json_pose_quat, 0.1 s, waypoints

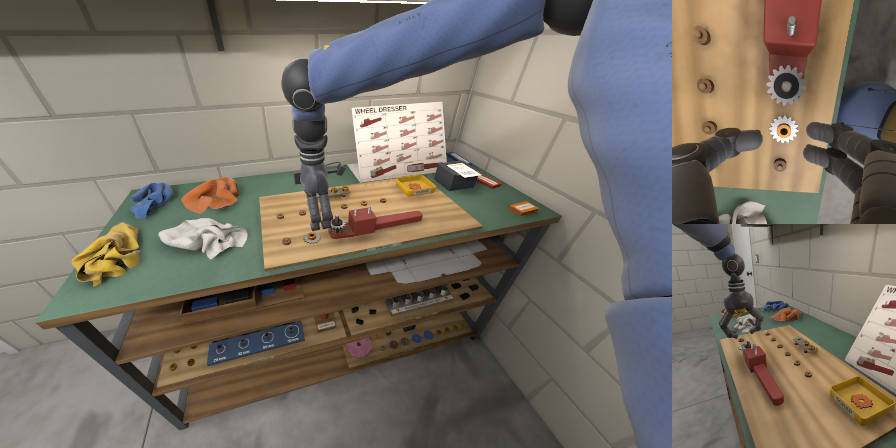R 739 -27 82, 1 -1 -100, -99 -16 -1, 49, tips 0 -37 160, 15 35 162, -15 35 162. Camera 142 -13 512, 79 -9 -60, -12 -99 0
{"arm": {"position": [0.739, -0.027, 0.082], "rotation": [0.000, -0.762, 0.648, -0.004], "gripper": 0.049, "thumb": [0.000, -0.037, 0.160], "index": [0.015, 0.035, 0.162], "middle": [-0.015, 0.035, 0.162]}}

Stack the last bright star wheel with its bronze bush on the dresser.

{"arm": {"position": [0.736, -0.012, 0.052], "rotation": [0.002, -0.758, 0.653, -0.004], "index": [0.015, 0.036, 0.162], "middle": [-0.015, 0.035, 0.161]}}
